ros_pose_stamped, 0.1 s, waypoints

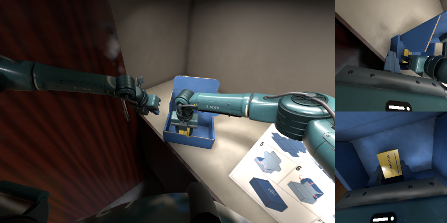R 512 19 29, 9 -5 -100, -2 -100 5, 49. L 523 152 129, 45 -31 -84, -14 -95 27, 0. Base. Head 12 42. Camera 111 17 524, 72 15 -67, 20 -98 0
right_pose: {position: {x: 0.5117, y: 0.0185, z: 0.0294}, orientation: {x: 0.999, y: -0.009, z: 0.043, w: 0.026}}
right_gripper: {position: 0.0494}
left_pose: {position: {x: 0.5226, y: 0.1517, z: 0.1288}, orientation: {x: 0.959, y: -0.035, z: 0.238, w: 0.152}}
left_gripper: {position: 0.0000}
base: {forward: 0.0000, left: 0.0000, turn_left: 0.000}
head: {pan: 0.201, tilt: 0.739}

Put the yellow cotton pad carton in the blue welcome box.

right_pose: {position: {x: 0.5118, y: 0.0178, z: 0.0235}, orientation: {x: 0.999, y: -0.009, z: 0.044, w: 0.026}}
right_gripper: {position: 0.0449}
left_pose: {position: {x: 0.5226, y: 0.1517, z: 0.1287}, orientation: {x: 0.959, y: -0.035, z: 0.238, w: 0.152}}
left_gripper: {position: 0.0004}
base: {forward: -0.0002, left: 0.0005, turn_left: 0.000}
